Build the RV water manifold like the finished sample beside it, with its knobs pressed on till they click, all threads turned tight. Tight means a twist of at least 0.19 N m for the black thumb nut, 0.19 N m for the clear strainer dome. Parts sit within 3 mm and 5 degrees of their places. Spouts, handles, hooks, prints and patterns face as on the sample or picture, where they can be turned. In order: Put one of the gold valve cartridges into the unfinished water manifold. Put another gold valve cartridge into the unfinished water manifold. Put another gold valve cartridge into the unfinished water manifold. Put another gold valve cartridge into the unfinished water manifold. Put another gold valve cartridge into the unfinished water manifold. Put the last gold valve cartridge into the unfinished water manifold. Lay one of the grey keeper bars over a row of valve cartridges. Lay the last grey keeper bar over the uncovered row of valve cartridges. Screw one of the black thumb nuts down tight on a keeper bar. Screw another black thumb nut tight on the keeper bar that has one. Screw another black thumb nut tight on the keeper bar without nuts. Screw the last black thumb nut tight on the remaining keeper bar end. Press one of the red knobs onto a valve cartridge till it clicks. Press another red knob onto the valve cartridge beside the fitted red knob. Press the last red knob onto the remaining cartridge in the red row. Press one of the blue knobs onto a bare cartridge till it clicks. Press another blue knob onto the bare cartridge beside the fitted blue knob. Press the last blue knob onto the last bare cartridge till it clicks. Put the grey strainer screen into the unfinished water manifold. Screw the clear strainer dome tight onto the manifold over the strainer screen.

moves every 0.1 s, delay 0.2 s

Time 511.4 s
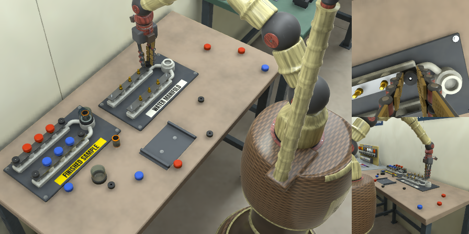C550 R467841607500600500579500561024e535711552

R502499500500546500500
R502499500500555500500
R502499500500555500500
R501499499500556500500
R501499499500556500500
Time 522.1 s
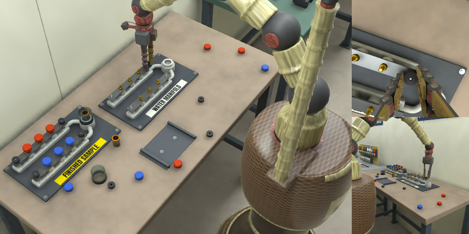C550 R467841607500600500525500597024e535711552

R502499500500501500500
hold
hold
hold
hold
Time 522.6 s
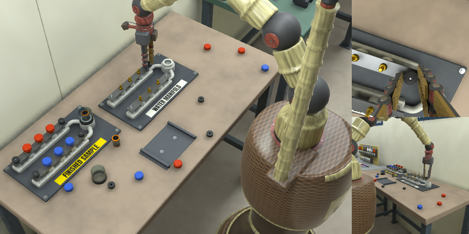C550 R467841607500600500526500597031e535711552

hold
hold
R501490500
R501483500
R501478496500498500500
R501481489500494500503
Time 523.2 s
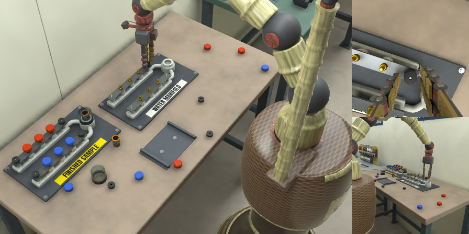C550 R466839607500600500526500597037e535710552

R498484480500489500500
R496489471500485500500
R495493466500482500500
R495495465500481500500
R496495465499481500500
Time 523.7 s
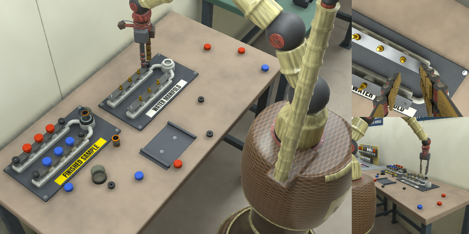C550 R465832597500600500508500600038e537704546

R496496465499481500500
R496497465499481500500
R495498465500482500500
R495498465500482500500
R495499465499482500500
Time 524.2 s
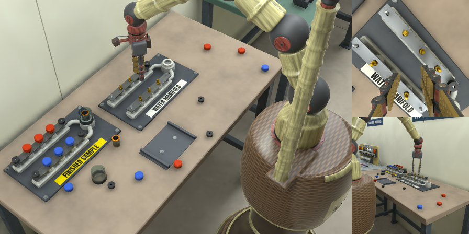C550 R461830578500600500473500596040e537700536

R495499465499481500500
R495499465499481500500
R496499465500481500500
R496500465500482500500
R496499465499482501500
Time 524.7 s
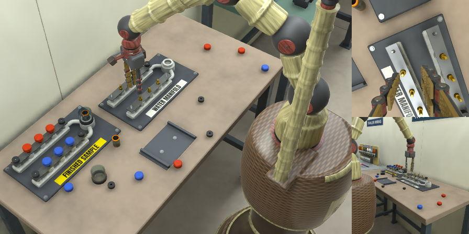C550 R458831560500600500442500582040e536697527

R495499465499481501500
R495500465499481500500
R495501465500482500500
R495500465500482500500
R495500465499481500500
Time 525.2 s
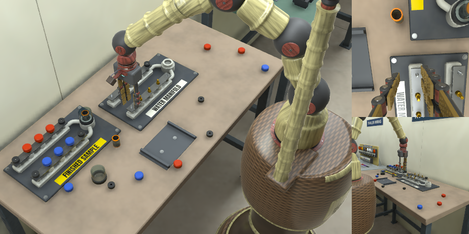C550 R454832541500600500418500557040e535696518

R495500465499481500500
R495501465499482500500
R495501465500482500500
R496501465500481501500
R496501465499481501500
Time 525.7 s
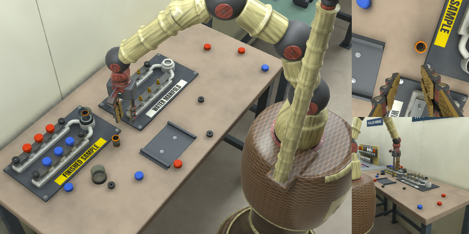C550 R451833522500600500404500527040e533696510

R496501465499482500500
R495501466499482500500
R495502465500481500500
R495502465500481500500
R495501465499482500500
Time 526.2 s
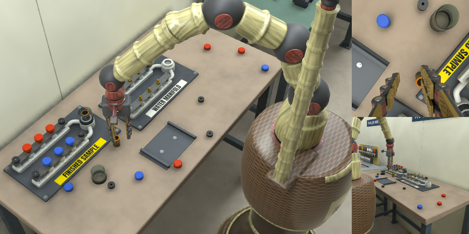C550 R447834504500600500400500492040e530698501

R495501465499482500500
R496502465499481500500
R495503465500481501500
R495502465500482501500
R496503466499482500500
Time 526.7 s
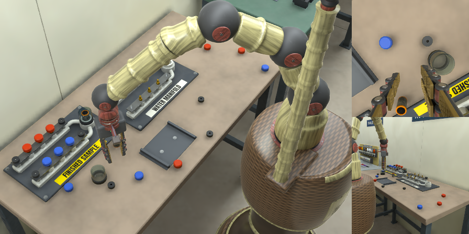C550 R444836485500600500409500459040e527701493

R495504468499483500500
R497504475499486500500
R499504482500490500500
R500501491
hold
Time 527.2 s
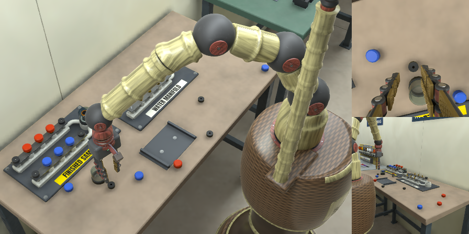C550 R441839469500600500425501434040e524705484

R502498501499500501500
hold
Re492502498
hold
hold
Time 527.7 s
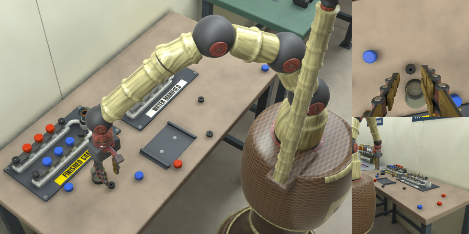C550 R441840467500600500426500432040e524705483

R500503500
R500509501
R500517501
R500521501
R501522501
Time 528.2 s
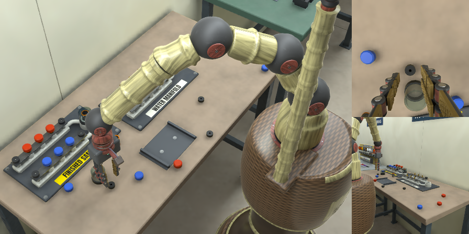C550 R440843467500600500426500432040e522706483

R501518500500500500460
R502513500
R502509500
R501504500
hold
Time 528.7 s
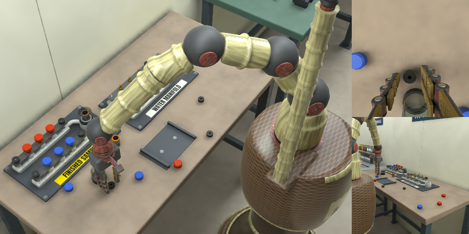C550 R440853468500600500426500432040e518712482

hold
hold
hold
hold
R502490500
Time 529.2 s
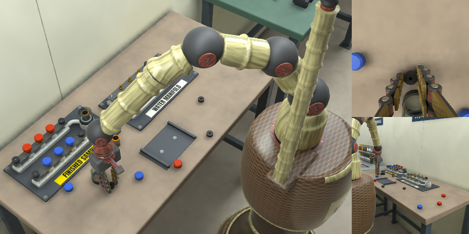C550 R440855468500600500426500432024e517713482

R502481500
R502470500
R502465501
R501467505500498500500
R500473511500496500500
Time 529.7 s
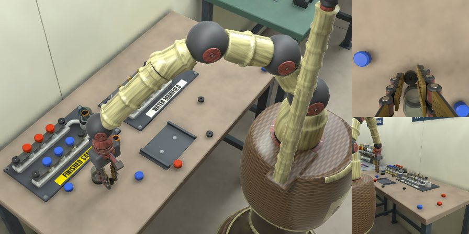C550 R440846468500600500426500432024e520709483

R499480525500492500500
R498483539500488500500
R498487549500484500500
R498489554500482500500
R498492555501481500500
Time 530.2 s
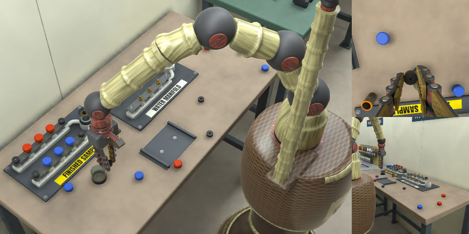C550 R439835480500600500437499423024e524703489

R498494555501481500500
R498495555501481500500
R497495556501481500500
R497496557501481500500
R497497556501481500500
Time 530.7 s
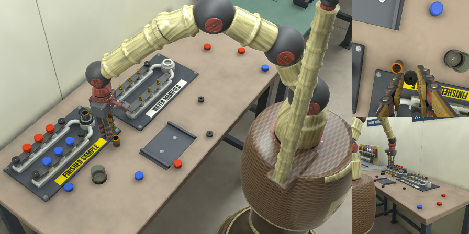C550 R437832509500600499467499406024e525702502

R498499556501481500500
R497499555501481501500
R497500555500481501500
R497500554500482501500
R498501550501484500500
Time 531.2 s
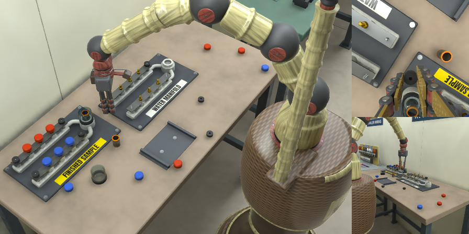C550 R435832539500600500501500400024e523705517

R499503543501486500500
R500504529501489500500
R500504518501493501500
R501501508
R501499502
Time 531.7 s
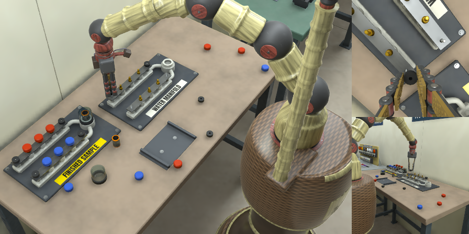C550 R434834561500600500527499404024e520711529

hold
hold
R501502500
R501505500500501500500
R502508500500508500500
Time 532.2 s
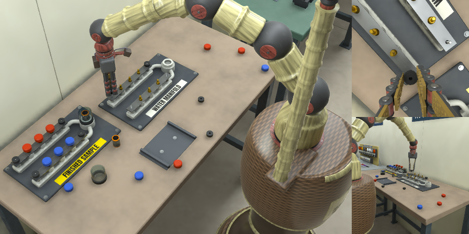C550 R434835563500600500528500404024e520712530

R502507499500515500500
R502507499500518500500
R501506500500517501500
R502503500500511501500
R501502500
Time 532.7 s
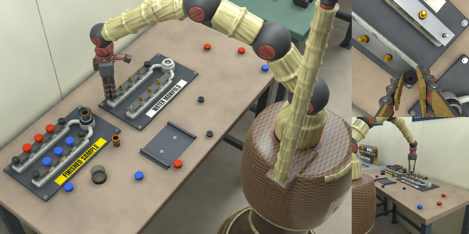C550 R434840563500600501507501400024e519714530

hold
hold
R501502500500522500500
R501502500500544500500
R501502500500554500500
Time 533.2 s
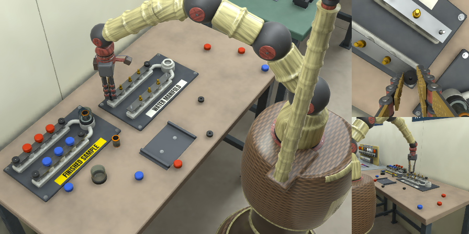C550 R434840563500600501498501400024e518715530

R501502500500554501500
R501502500500554501500
R501502500500555500500
R501502500500555501500
R501502500500554501500
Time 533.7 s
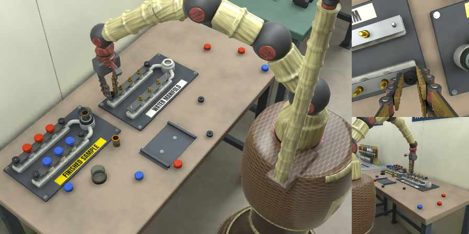C550 R434840563500600500416500445024e518715530

R501502500500554500500
R501502500500555500500
R501502500500555501500
R501502500500554501500
R501502500500554500500
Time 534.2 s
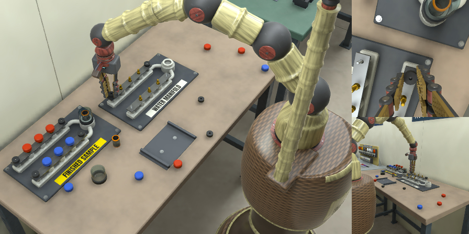C550 R434840563500600500408500540024e518715530

R501502500500555500500
R501502500501555500500
R501502500501552500510
R501502500500540500500
R501502501500526500500
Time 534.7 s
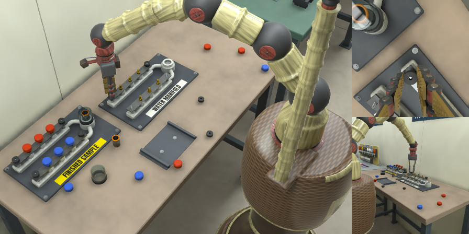C550 R434840562500600500482500598024e518715530

R501501501500513500500
hold
R503496499
hold
hold
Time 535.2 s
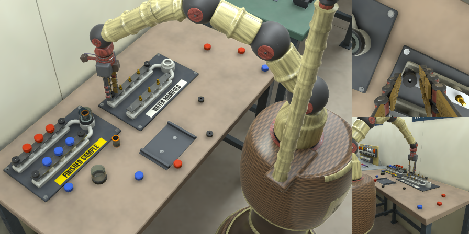C550 R433841563500600500516500599034e518715531

hold
R501499500500478500500
R502498500500455501500
R502498500500445501500
R502497500500444500500
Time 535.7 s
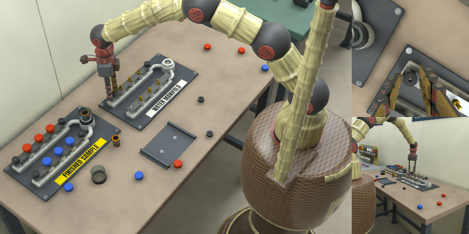C550 R433841563500600500494500600034e518715530

R502498500500444500500
R501498500500444500500
R502498500500444500500
R502498500500444501500
R502498500500445501500
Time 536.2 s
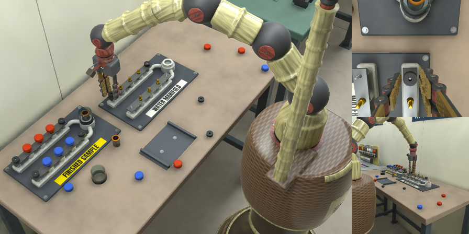C550 R434841563500600500412500548034e518715530

R502498500500445500500
R501498500500444500500
R501498500500444500500
R501498500500444500500
R502498500500444500500
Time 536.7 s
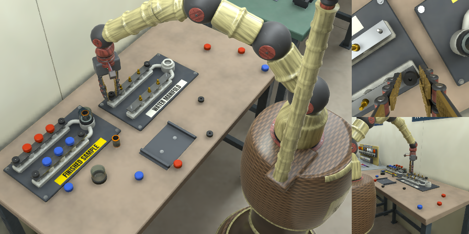C550 R434841563500600500413500450034e519715530

R502498500500444500500
R502497500500445500500
R501498500500445500500
R501498500500444500500
R502498500500444500500
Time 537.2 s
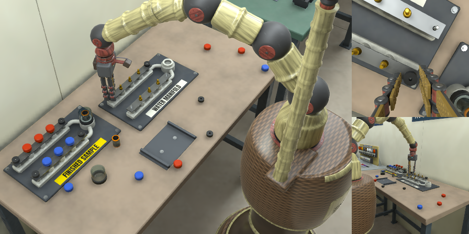C550 R434841563500600500497500400034e519715530

R502497500500444501500
R502498500500444501500
R501498500500444500500
R501499500500445500500
R501498500500445500500
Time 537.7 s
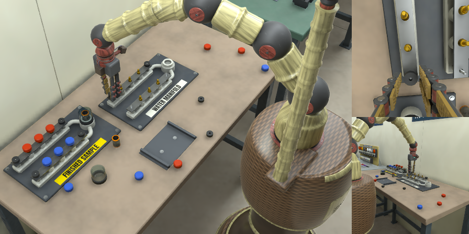C550 R434841563499600500584501445034e519715530

R502498500500444500500
R502497500500444500500
R502498500500444500500
R501498500500447501466
R501498500500459501500
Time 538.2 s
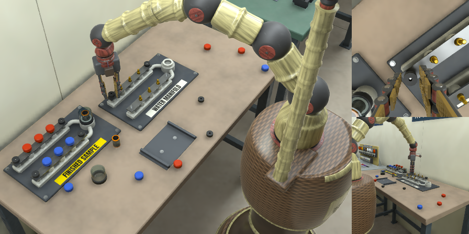C550 R434841563500600500591500542034e519715530

R502498500500474500500
R502498500500488500500
R502498499500496500500
hold
R502498500
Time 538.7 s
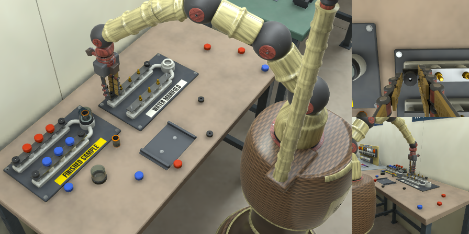C550 R433841563500600500557500582026e519715530

hold
hold
Re492504504
hold
hold
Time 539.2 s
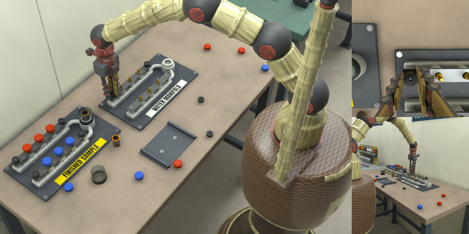C550 R433841563500600500556500583024e519715530

R502498500500523500500
R502498500500545500500
R502498500500555500500
R502498499500555500500
R502498499500556500500
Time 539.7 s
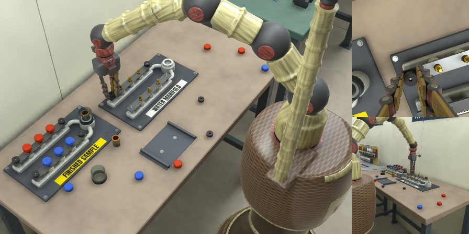C550 R433841563500600500585500553024e518715530

R502498499500556500500
R502498499500556500500
R501498499500556500500
R501498499500556500500
R501498499500555500500
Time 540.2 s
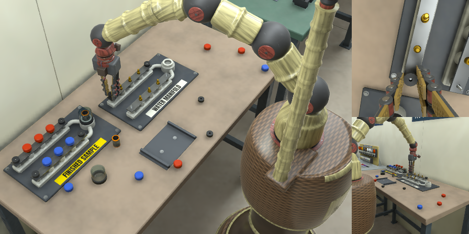C550 R434841563500600500589500455024e518715530

R501498499500555500500
R500498499500556501500
R500498499500556501500
R500498500500556500500
R500498500500556500500
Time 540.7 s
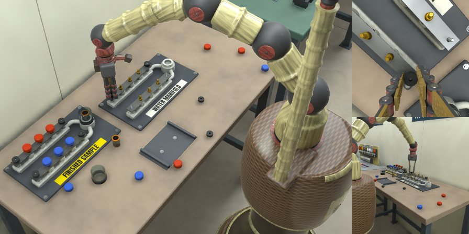C550 R434841563500600500509500400023e518715530

R500498500500556501500
R500498500501556501500
R500498500501556500500
R500499501501556500500
R500499501501555500500
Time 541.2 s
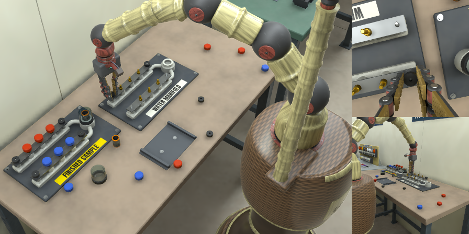C550 R434841562500600500420500440023e518715530

R500499501501555500500
R501499501501556500500
R501499501500556500500
R501499501500556500500
R501499501501556500500
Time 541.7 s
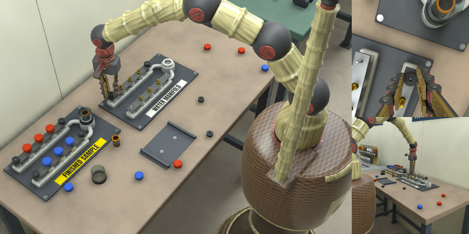C550 R434841562500600500407500536023e518715530

R501499501500556500500
R502499501500556500500
R502499501500553499510
R502499501500541499500
R502499501500526500500
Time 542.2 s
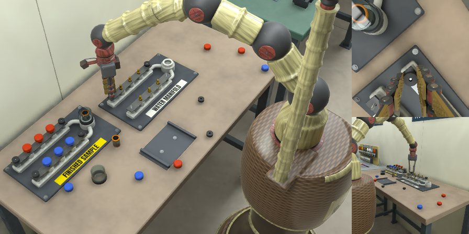C550 R433841562499600500482500598023e519715530

R502499500500513500500
hold
hold
hold
R502497500
